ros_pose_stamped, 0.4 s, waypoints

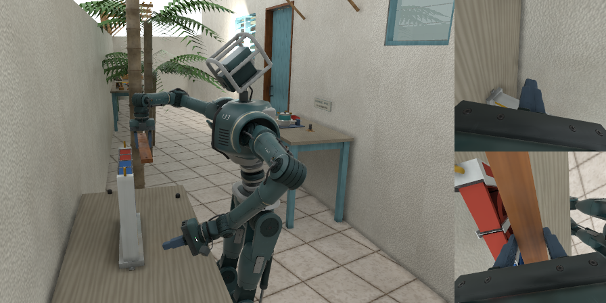R 434 -244 428, -1 -1 -100, -100 -1 1, 48. L 400 345 232, 91 -24 -34, 33 -9 94, 0. Base. Camera 496 1452 865, -25 -93 -27, -96 26 0
right_pose: {position: {x: 0.4342, y: -0.2445, z: 0.4280}, orientation: {x: 0.709, y: -0.705, z: -0.001, w: 0.005}}
right_gripper: {position: 0.0476}
left_pose: {position: {x: 0.4002, y: 0.3453, z: 0.2318}, orientation: {x: 0.649, y: 0.498, z: 0.353, w: 0.455}}
left_gripper: {position: 0.0000}
base: {forward: 0.0000, left: 0.0000, turn_left: 0.000}

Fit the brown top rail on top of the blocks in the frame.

right_pose: {position: {x: 0.5056, y: -0.1724, z: 0.4491}, orientation: {x: 0.709, y: -0.705, z: -0.003, w: 0.001}}
right_gripper: {position: 0.0377}
left_pose: {position: {x: 0.4001, y: 0.3455, z: 0.2318}, orientation: {x: 0.649, y: 0.498, z: 0.353, w: 0.455}}
base: {forward: 0.0002, left: 0.0005, turn_left: -0.001}
